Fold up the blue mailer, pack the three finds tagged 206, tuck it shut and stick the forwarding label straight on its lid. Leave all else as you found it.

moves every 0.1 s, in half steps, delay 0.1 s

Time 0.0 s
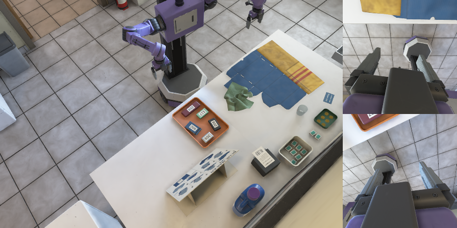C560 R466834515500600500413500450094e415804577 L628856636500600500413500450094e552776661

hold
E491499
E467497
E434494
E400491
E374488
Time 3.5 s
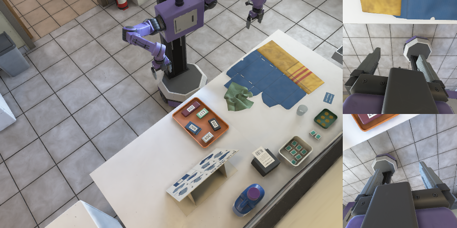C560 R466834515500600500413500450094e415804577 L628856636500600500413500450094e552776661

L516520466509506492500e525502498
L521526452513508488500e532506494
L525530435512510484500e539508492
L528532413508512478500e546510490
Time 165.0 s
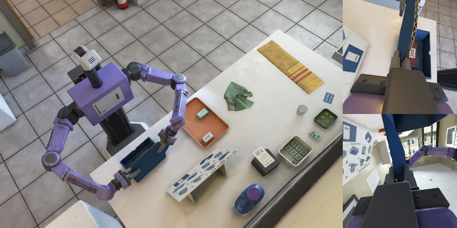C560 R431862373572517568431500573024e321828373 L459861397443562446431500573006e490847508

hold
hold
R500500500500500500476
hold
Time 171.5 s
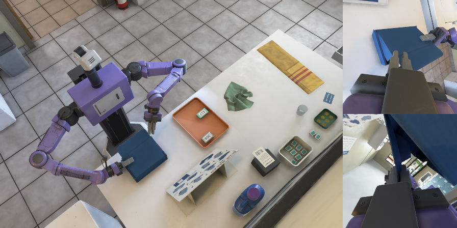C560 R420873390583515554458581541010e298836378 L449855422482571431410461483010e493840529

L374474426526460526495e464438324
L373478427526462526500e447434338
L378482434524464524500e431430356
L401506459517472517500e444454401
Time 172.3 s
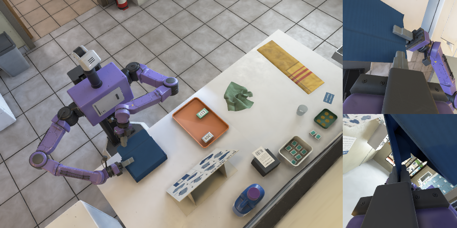C560 R420873390582515555458581541010e298837378 L411852403489583446438452439000e481824484

hold
hold
L498508507
L493518513
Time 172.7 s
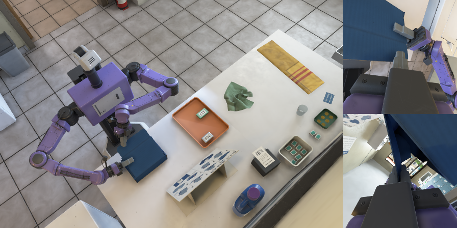C560 R420873390582515555458581541010e298837378 L409854404488583446438451438000e481825484

L487532518
L485542520
L487552518e503526500
L490562513e502534499
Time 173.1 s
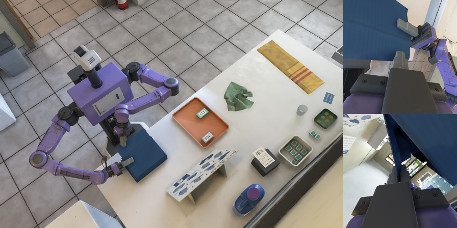C560 R420874390582515555458581540010e298837378 L407859406488583445439450439000e481826485

L495564507e500540497
L500560500e503536500
L506554495e503532500
L510550490e502534503
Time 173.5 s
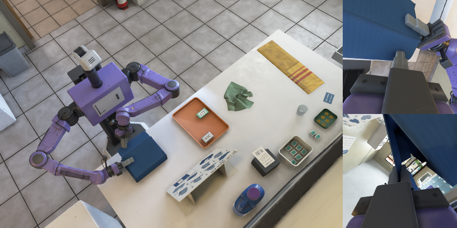C560 R420874390582515555458582540010e297837378 L407869407488583445439450439000e482832485

L515546483
L519542479
L521536475
L521530475503500500500
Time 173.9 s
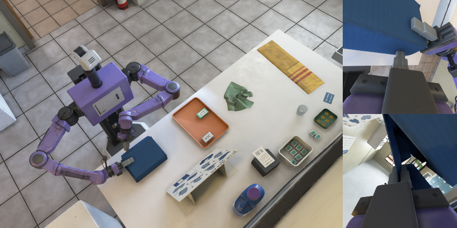C560 R420874390582515555458582540010e298837378 L409875404488583445438450439000e482837485

L521524478
R500500503500500497500 L518516481
R497506505495500494500 L511512488
R493512508488500489500 L503512495
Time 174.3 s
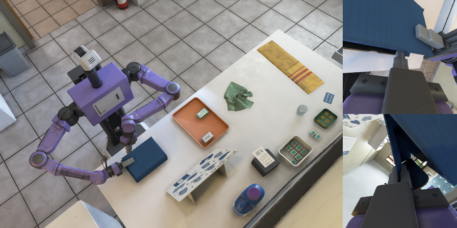C560 R420873390583515554458581541010e298837378 L412879401487583446438451439000e482839486

R493518511484498487500 L498512501
R492520512483498485500 L498512504
R492520512483498485500 L495512507e497514500
R493520511483498485500 L496510508
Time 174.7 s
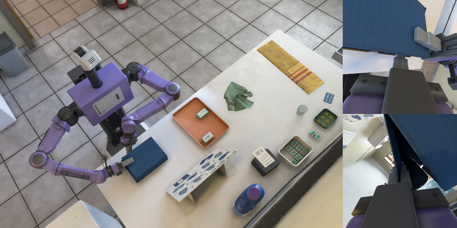C560 R419876391584514552465588533010e297838379 L412881401488583446438451439000e482840486

R492522509483498485500 L493506508
R492522509483498485500 L494496512
R493518508486498488500 L497474531
R495514507490498490500 L505448547
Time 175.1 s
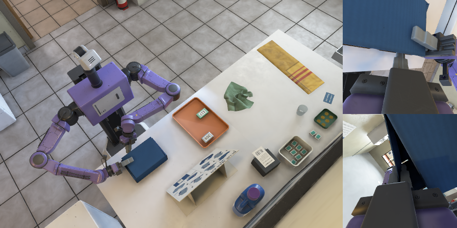C560 R419880392585512551473593523010e296840379 L410882404487583446438451439000e482841486

L519428549e524456537
R498506504498500497500 L532422536e522458541
L549434507e520476538
L562456481e515490529
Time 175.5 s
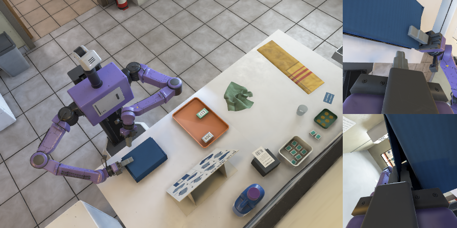C560 R418881393585511551476595519010e296842379 L414870411488583445438451439000e486835491

R500502500 L570490459e511508520
L568518453e504524512
L547536465
L522540485
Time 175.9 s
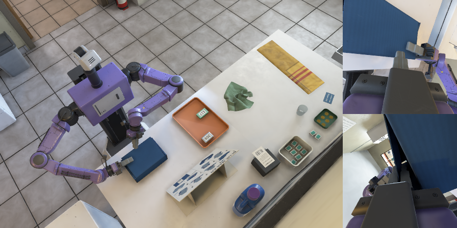C560 R418881393585511551476595519010e295842379 L425869405488583446438451438000e488835496

L504530499
hold
hold
hold
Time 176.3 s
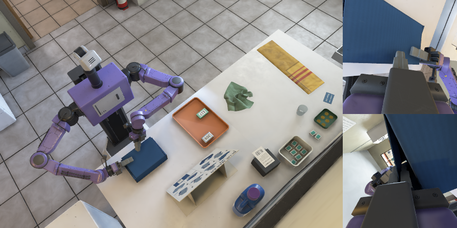C560 R418881393585511551476595519010e295842379 L426874404488583446438451438000e488838496

R498498494506502495510 L502502499
R492494486508506491500 L502504499
R469494468508506491500
R443496448
R417498431
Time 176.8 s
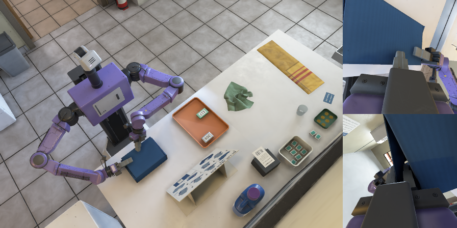C560 R417880391587507549480595523020e294843380 L427874404488583446438451438000e488838497

R404498421
R401494418
R406492421497496500500 L498502501
R435490444476488499500 L497512505
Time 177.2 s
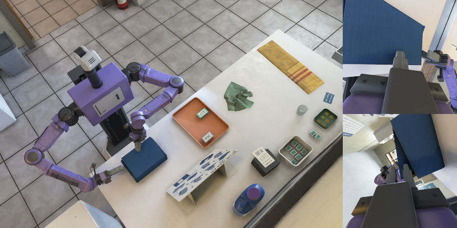C560 R403880380587506549481595524020e285841385 L427874404488583446438451438000e488838497

R468490469452476500496 L493524508
R493492491433468500500 L492538509
R501492494427466502500 L493542511e498526504
R501494494427466502500 L495544509e499526506
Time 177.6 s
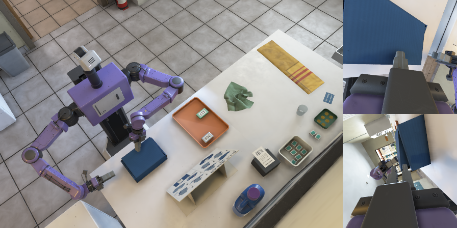C560 R393878371581517556480598499016e284839386 L426877405488583446438451438000e488840497

R500492490426466500496 L495538507e499526506
R501494492428464499500 L497532505
R502492493429462498500 L498524504
R505494493432460498500 L498518501
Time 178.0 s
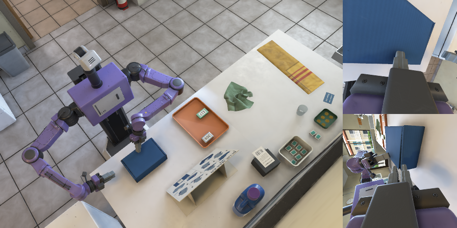C560 R393877369571540558484590459012e287836384 L425884406488583446438451438000e488844498

R507494497432458498497 L501506502
R509494498433456497500e522492485 L512462506500498500500
R513494500437452494500 L530418515497494500510
R515496503441448496500 L566408532491484502508e525462567
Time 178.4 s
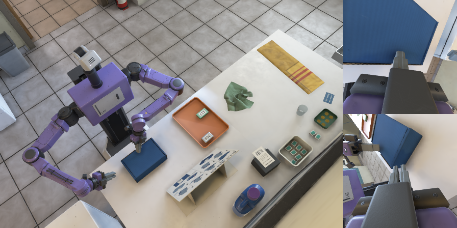C560 R394876368556565551503560420007e290833382 L425885406488583446439451438000e488844498

R518496506442444495500 L601432550487474503508e528478606
R519496508443444497500 L628458561485468504500e526494638
R522496508443442497493 L636466565484466502505e515492644
R521494507445442495500 L635466566484466502500e503490648
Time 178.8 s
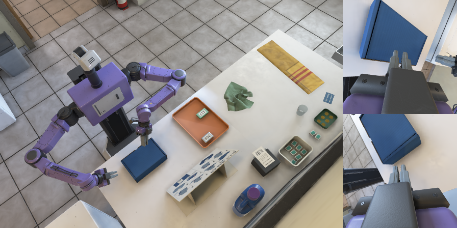C560 R397876369543580541533529410007e296831379 L440872413494579439447446434011e493839514

R518496506449444497500 L635466566484464502505e490490644
R512496503465462497500 L635466566484464502500
R507498502 L635468566484466502505
R503500500494496499500 L635468566485466504500
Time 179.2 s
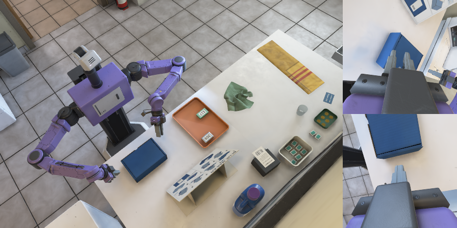C560 R400875370533590528562502421000e301829377 L464866425506573432463438431021e492837540

L627468562485468504500
R499500498 L589478544491476502500
L546490522
hold
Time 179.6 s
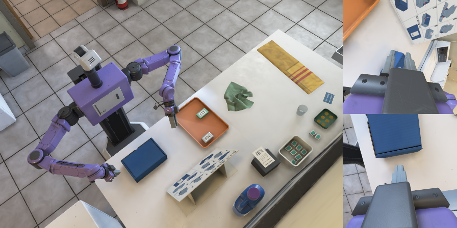C560 R400875370533591526563499422000e301829377 L484861435517567428476432431026e485834558

L502500499
hold
hold
L498500497498502501500
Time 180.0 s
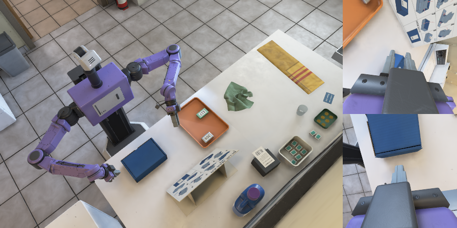C560 R400875370533591526563499422000e301829377 L487860437520567428478431430026e484834559

L503504490497500505500
L508512481494498512500
R500500500 L516520472492496519500
L524530463490494526500
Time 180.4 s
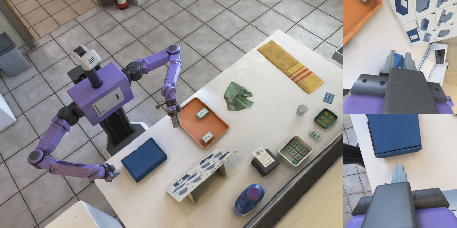C560 R400875370533591526563499422000e301829377 L487861435518566427481430432026e485834558

Re501500502 L533540455488492530500e513500474
Re501500502 L544550452486488534500e515496470
L558554451483484534500e516492469
Re501496502 L575560456482478532500e515490465
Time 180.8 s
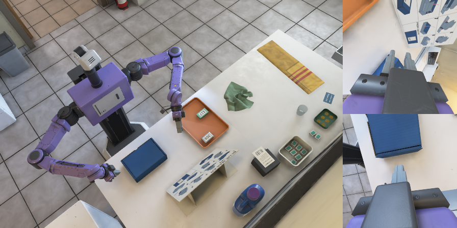C560 R400875370533591526563499422000e301829377 L492866429511564424494424435026e487835554

Re498496501 L592564462482474529500e514486460
L613566471483470524500e512480460
L632562486483468517500e512476457
L652554504482466507500e510474461
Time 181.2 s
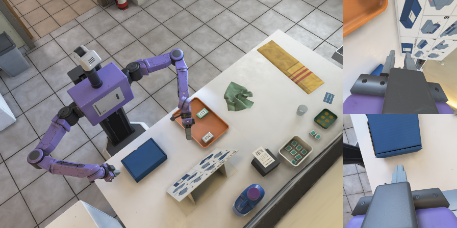C560 R400875370533591526563499422000e301829377 L507878421510557419520419445026e490833547

Re502506499 L665540524480464498500e504468466
Re502510499 L675520542481464489500e503464469
Re500512500 L677500558482464484500e502462473
L676478569485468478500e500462474
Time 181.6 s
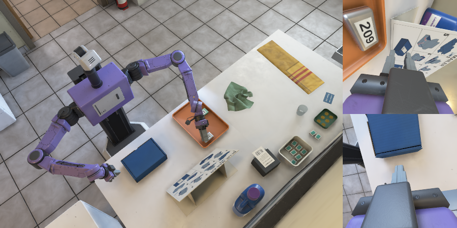C560 R400875370533591526563499422000e301829377 L534887423526548416531414460026e491827541

Re500498500 L665462578486470476500e498464478
L646446578487474474500e496464483
L624440572488478476500e496470488
L600442564491484476500e495476494
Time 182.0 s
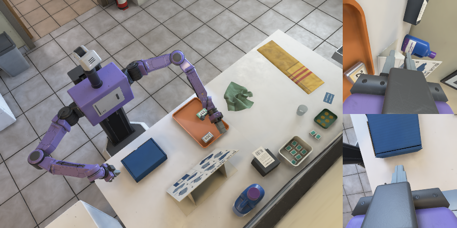C560 R400875370533591526563499422000e301830377 L562882435546536419525407473026e491821537

L573452549493488482500e498484494
L546466532496492488500e498488497
L522482515
hold
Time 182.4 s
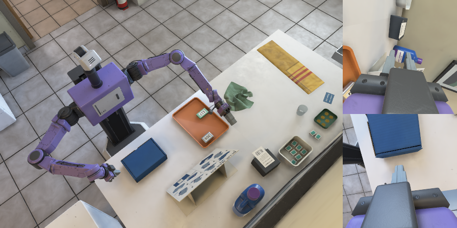C560 R400875370533591526563499422000e301830377 L576873444556527421516404479026e490817536

hold
hold
hold
B508500500
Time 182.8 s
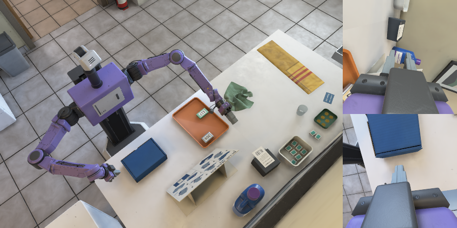C560 R400875370533591526563499422000e301830377 L577872445557526422516403479026e490817535

B522500500
B539500500
B551500500
B556500500
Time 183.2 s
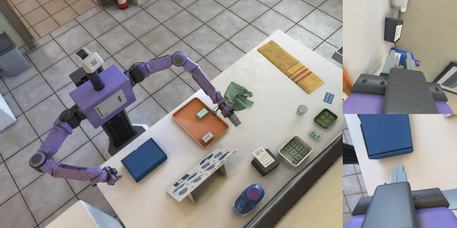C560 R406874363534591526563499422000e306830371 L583871438557525422515403480026e495817530

B553500500
B544500500
B530500500
hold
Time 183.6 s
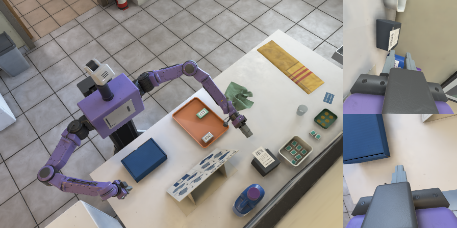C560 R421875346533591527563500422000e320830355 L598873421557526422516404479026e509817513

hold
hold
hold
hold
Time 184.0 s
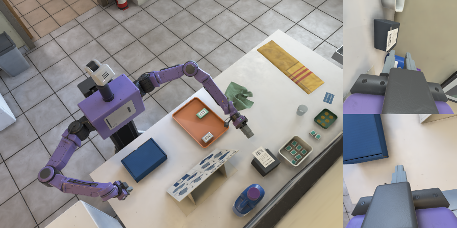C560 R421874346533591526563499422000e322830352 L598872421557526422515403479026e511817511

hold
hold
hold
hold
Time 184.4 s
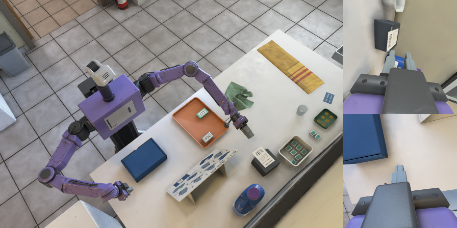C560 R421875345533591526563500422000e322830352 L598872420557526422516403479026e511817511

hold
hold
L514544476500502500500
L527584453
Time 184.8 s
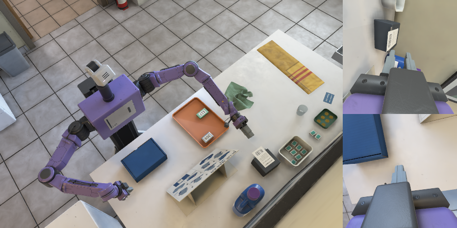C560 R421875345533591526563500422000e322830352 L598872420557526422516403479026e511817511

L536600433502504499500
L541578426
L539542433500502500500
L530516445500500500497
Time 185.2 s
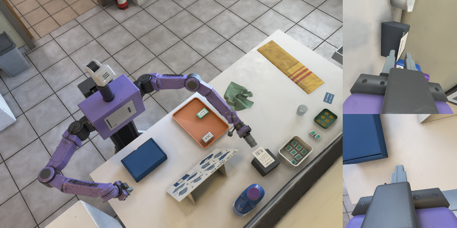C560 R421875345533591526563499422000e322830352 L604886411555526421515403478026e513826492

L518502468
L508500484500500500477
hold
hold
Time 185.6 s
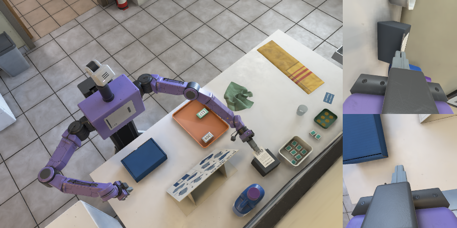C560 R421875345533591526563499422000e322830352 L608887404555525420514403479000e512834482

hold
hold
hold
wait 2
L495500509
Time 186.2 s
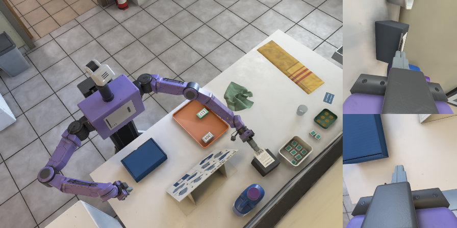C560 R421875345533591526563499422000e322830352 L608887404555524420514403480000e512834482

L489486519
L478464533
L469440545e503426584
L465426549500500500500e500428592
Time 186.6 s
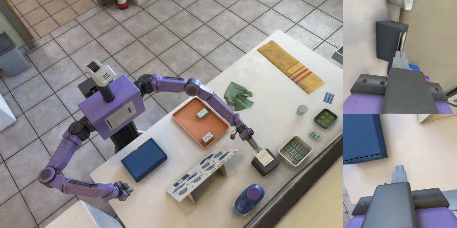C560 R421875345533591526563500422000e322830352 L606884407555526421515403479000e513829486

L467430542e496442588
L478454527e493460559
hold
L497494502
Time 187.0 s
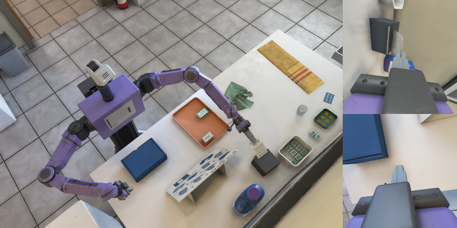C560 R421875345533591526563499422000e322830352 L601873414555526421515403479000e512818501

hold
hold
B499500500
B492500500
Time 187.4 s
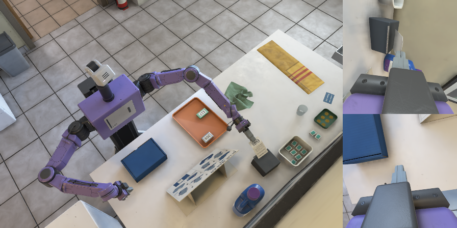C560 R421875345533591526563499422000e322830352 L601873414555526421515403478000e512818502

B478500500
B462500500
B449500500
B441500500
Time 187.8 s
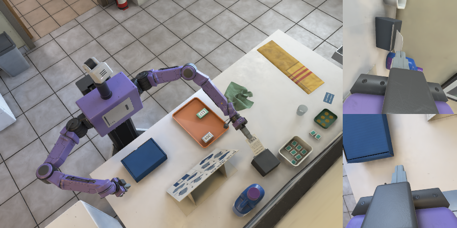C560 R415875352533591527563500422000e317830358 L595874421555527421515404478000e507818508

B439500500
B441500500
B448500499
B459500499
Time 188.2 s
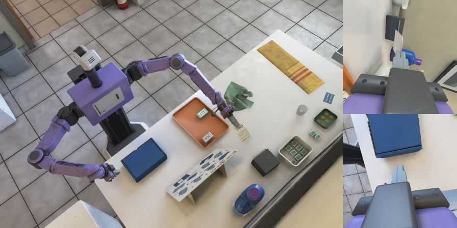C560 R398875372533591526563499422000e301830377 L578872441555526421515403479000e492818526

B475500500
hold
hold
hold
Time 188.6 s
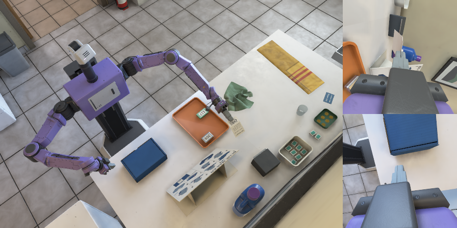C560 R392874380534591526563499422000e293830386 L572872448555525420514403479000e484818535

hold
hold
hold
hold
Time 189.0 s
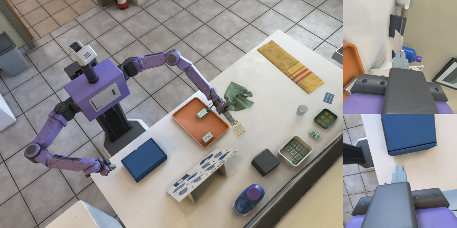C560 R393875379533591526563500422000e294830386 L573873447555526421515403479000e484818535

hold
hold
hold
hold
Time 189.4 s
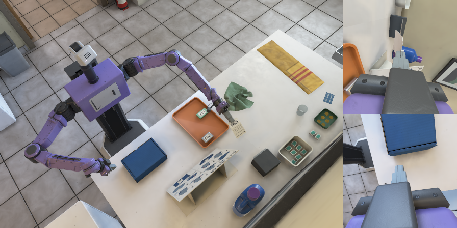C560 R393875378533591526563500422000e294830386 L573873447555526421515403478000e484818535

hold
L455494495493500495500e496492537
L410486493487498490500e490482562
L367478491482498487500e485474574
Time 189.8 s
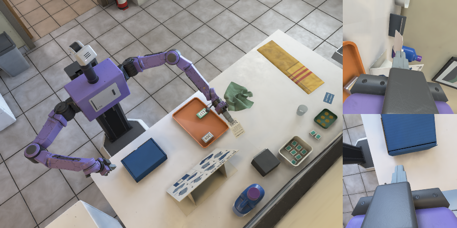C560 R393875378533591526563500422000e294830386 L570872447555524420513403480000e484817536

L356476492480496485500
L352478488482496487500
L353482482483496488500
L353484477484498490500
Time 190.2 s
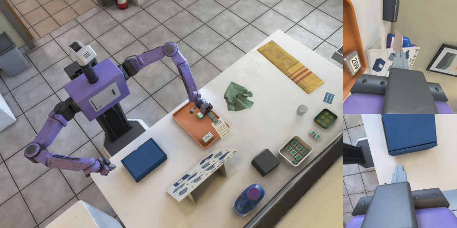C560 R393875379533591526563499422000e294830386 L545868445559510420505400492000e481813547

R502500499 L352488472488498492500
R518502493493500508500 L354492465
R540504486485500517500 L354496458496498498500
R561508480480500523500 L359500449500498500500
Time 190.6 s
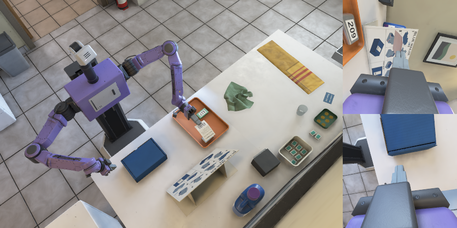C560 R394875378531592525563500422000e295829385 L519866440560502420501400498000e480810547

R569508478478500527500 L364506445504498505500
R569506478477500529500 L366508441508498507500
R567506478477498529500 L362508439508500507500
R567504478476498527500 L362508439508500507500
